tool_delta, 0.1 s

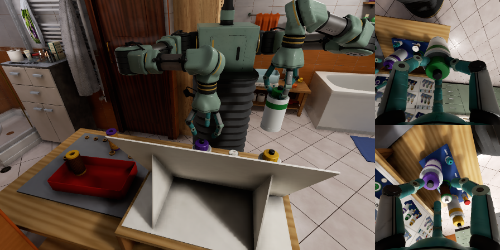R 56 389 555, 0 100 1, 96 0 27, 61, tips 0 -38 146, 34 20 147, -34 19 147. L 314 275 616, -1 100 0, 92 0 38, 37, tips 0 25 144, 21 -13 144, -27 -13 145. Base. Camera 626, -1 55 83, 100 2 0

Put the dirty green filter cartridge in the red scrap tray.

R454554504500499500501t500500500i500499500m500500500 L511559497499500500486t500472485i465519474m543520469 B500500500
